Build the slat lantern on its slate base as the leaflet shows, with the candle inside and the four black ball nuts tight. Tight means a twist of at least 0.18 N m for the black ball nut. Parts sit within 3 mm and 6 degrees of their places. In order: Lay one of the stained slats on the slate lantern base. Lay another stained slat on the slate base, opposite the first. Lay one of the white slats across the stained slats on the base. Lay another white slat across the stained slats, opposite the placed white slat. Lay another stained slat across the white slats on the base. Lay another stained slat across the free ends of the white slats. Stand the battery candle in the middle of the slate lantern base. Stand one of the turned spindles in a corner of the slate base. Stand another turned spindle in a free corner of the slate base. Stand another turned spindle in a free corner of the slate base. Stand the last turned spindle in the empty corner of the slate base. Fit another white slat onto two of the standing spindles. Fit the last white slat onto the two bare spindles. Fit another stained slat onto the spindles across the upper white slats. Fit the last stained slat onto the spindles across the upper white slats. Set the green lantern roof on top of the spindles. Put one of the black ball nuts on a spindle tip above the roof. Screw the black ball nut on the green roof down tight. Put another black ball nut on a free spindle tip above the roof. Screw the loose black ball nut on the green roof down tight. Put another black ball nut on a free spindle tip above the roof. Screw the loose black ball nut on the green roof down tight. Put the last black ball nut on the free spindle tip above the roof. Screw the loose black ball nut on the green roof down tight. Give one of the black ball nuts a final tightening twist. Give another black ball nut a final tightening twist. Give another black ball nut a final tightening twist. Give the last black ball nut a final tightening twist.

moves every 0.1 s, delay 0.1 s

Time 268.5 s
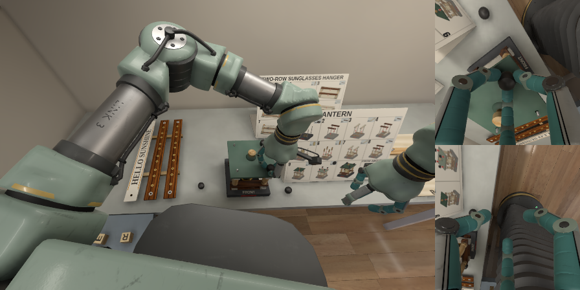C551 R598606288500600500473500404053t500465647i530517647m470517647e645546237 L545612316500600500481500402021t500518646i518491646m485491646e478530323 E508550

L499498499500565499500
L499498499500555499500
L499498499500535500500
L499498499500517500500t500490496i489508494m512506494
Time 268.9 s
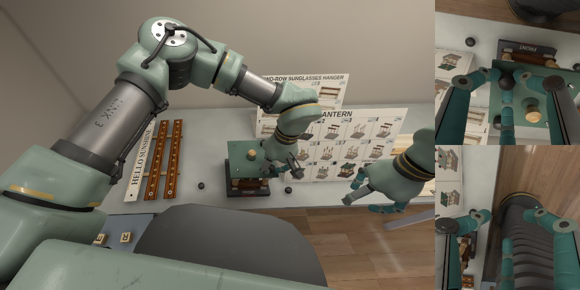C551 R598606288500600499473500404053t500465647i530517647m470517647e645546236 L545612316501600499417500444021t500518646i518491646m485491646e478528322 E508550

Lt500492496i491506495m509505495
hold
hold
L498498499501496500500t500493498i493505497m507504497
L498497499501489500500t500498499i498502499m503501499
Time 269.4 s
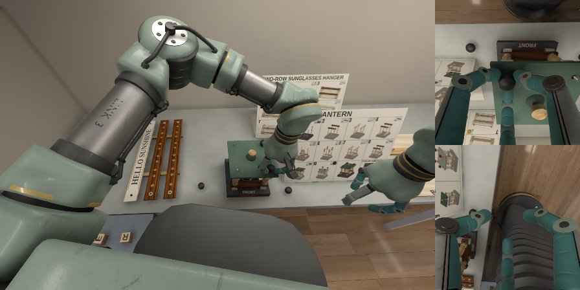C551 R598606288500600500473500404053t500465647i530517647m470517647e645546236 L545612316500600499415500448022t500518646i518491646m484491646e479528322 E508550

L498497499500470500500t500501500i501500500m499500500
L499498499500451500500t500502500i501499500m498499500
L499498499500437500500t500503500i502498500m497499500
L499499499500433500500t500504500i503497500m496498500
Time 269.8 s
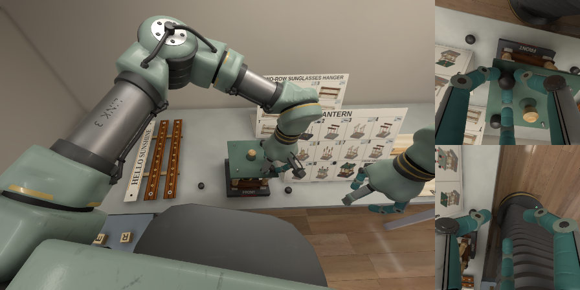C551 R598606288500600500473500404053t500465647i530517647m470517647e645546236 L545612316500600500441500419026t500520647i520490646m483490646e478529323 E508550

L499499499500432500500t500506500i504497500m496498500
L499499499500432500500t500504500i502498500m496498500
L499499499500431500500
L498499499500431500500
